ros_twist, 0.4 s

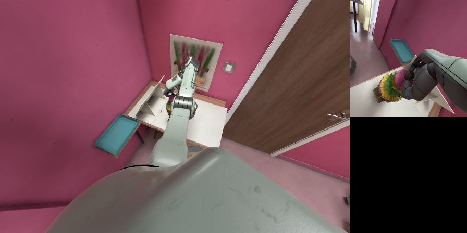R 503 -518 365, 0 0 -100, 64 77 0, 19, tips 22 29 129, 23 83 131, 8 52 90, -14 48 80. Base. Head -49 55. Camera 78 -55 997, 38 -43 -82, -75 -66 0

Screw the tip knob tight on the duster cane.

twist: {linear: {x: 0.001, y: 0.000, z: 0.000}, angular: {x: 0.00, y: -0.01, z: 0.01}}
gripper: {position: 0.016}
thumb: {thumb_x: 0.001, thumb_y: 0.009, thumb_z: 0.000}
index: {index_x: 0.002, index_y: -0.009, index_z: 0.000}
middle: {middle_x: 0.000, middle_y: 0.000, middle_z: 0.000}
ring: {ring_x: 0.000, ring_y: 0.000, ring_z: 0.000}
cmd_vel: {linear: {x: 0.000, y: 0.000}, angular: {z: 0.000}}
head: {pan: 0.00, tilt: 0.00}
